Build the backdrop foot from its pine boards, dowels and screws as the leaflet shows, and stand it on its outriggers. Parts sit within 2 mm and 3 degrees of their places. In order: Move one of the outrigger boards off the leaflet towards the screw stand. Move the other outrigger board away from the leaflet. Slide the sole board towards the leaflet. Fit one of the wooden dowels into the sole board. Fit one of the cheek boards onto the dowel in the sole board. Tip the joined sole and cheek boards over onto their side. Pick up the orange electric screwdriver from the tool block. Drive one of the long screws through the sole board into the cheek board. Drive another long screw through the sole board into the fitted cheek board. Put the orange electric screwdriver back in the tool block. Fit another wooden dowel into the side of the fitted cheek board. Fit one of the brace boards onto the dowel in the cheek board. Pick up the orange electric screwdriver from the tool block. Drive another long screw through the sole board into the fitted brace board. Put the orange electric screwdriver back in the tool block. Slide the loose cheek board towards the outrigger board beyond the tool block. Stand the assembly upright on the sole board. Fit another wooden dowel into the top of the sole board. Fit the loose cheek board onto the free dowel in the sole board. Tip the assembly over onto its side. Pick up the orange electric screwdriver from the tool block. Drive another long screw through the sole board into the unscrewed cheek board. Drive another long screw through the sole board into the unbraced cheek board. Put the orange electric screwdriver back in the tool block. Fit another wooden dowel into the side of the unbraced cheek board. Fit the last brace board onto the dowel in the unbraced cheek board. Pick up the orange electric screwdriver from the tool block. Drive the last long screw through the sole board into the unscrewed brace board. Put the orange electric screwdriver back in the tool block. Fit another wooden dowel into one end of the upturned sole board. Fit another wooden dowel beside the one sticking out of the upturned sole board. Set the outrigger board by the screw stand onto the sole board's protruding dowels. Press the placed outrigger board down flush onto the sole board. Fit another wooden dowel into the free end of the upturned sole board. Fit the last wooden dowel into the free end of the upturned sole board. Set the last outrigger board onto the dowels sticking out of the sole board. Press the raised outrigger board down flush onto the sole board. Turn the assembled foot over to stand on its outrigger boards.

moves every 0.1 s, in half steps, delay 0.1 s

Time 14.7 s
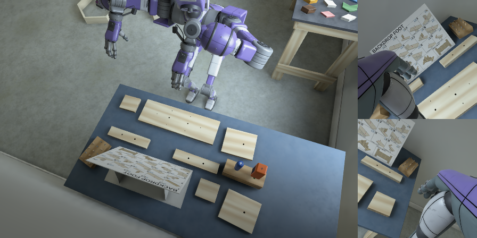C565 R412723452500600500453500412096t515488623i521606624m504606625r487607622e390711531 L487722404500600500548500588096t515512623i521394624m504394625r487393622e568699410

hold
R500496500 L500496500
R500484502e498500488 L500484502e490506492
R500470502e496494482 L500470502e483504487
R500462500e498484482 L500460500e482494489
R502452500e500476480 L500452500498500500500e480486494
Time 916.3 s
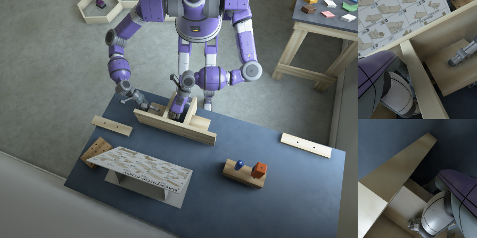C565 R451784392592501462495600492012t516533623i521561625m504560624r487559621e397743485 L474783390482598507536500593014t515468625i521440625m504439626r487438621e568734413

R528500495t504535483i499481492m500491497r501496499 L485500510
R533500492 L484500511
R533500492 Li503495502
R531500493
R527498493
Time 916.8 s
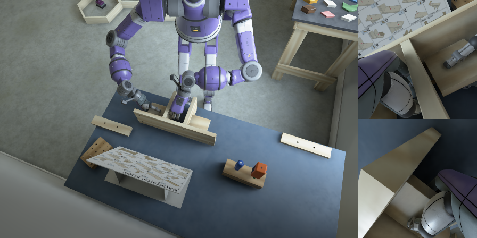C565 R454784391592501462495600492012t516533623i520561624m504560624r488559621e398744485 L474783390482598507536500593014t515468625i521440625m504439626r487438621e568734413

R524496496 Li503494502
hold
R522498497
R522500497 Li503493502
R521502495
Rt504536482i500480492m501491496r500495498
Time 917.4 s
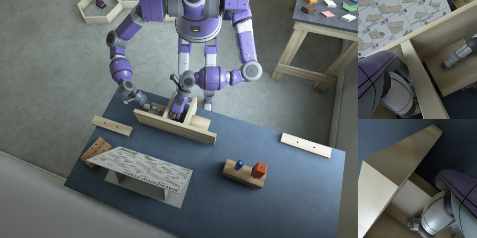C565 R455784390592501462495600492012t516533623i520561624m503560624r488559621e398744484 L474783390482598507536500593014t515468625i521440625m504439626r487438621e568734413

Li503493502
hold
R520502498
Rt504537481i502479491m501490496 Li503492502
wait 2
R521500495
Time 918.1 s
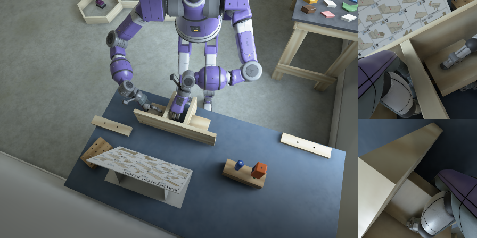C565 R455784391592501462496600492012t518533623i524561624m505560624r488558621e398745484 L474783390482598507536500593014t515468625i521439625m504439626r487438621e568734413

R523500494500500500500 Li504492502
R526500492
R530500491 Li504492501
R535500490t502537482i496480492
R533498492
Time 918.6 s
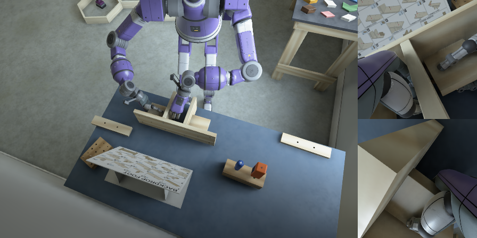C565 R457784390592502461495600492012t518533623i524561624m505559624r488558621e398745484 L474783390482598507536500593014t515468625i521438625m504439626r487438621e568734413

R530496494 L482500510
R528496495t502536483i498480492m500491497 Li504493502
R528496495 L482500510502506506500
hold
R525498495t502534484i496481493m500492497r500496499 L482500513
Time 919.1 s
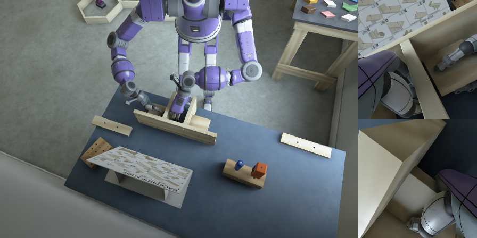C565 R458784389592502461495600492012t518533623i524561625m504560624r488558621e399745483 L474783390481598507536500593014t515468625i521439625m504439626r487438621e568734414

R525500495t501533485i496482493
hold
R525500497t502532486r501496499
hold
Li504493503
hold
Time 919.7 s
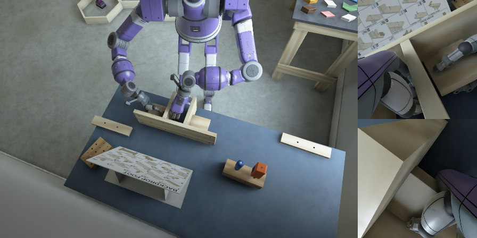C565 R458784389592501461495600491012t518532624i520561625m504560624r488558621e399746483 L474783390481598507536500593014t515468625i521439625m504439626r487438621e568734414

hold
R525500497t502533485 Li505493502
R527500496
R533500494
R537498494 L479502512502506503500i505492501
R539498493502496499500
